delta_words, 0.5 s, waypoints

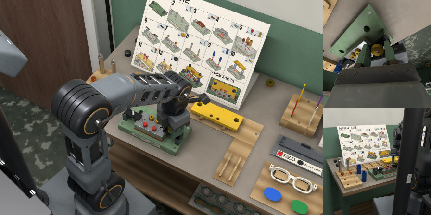R 48 1072 768, 0 100 0, 55 0 -84, 36. Base. Camera 1152, 1 78 62, 100 -1 0

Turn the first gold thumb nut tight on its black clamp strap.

R right 0 cw 6 close 36 B500500500
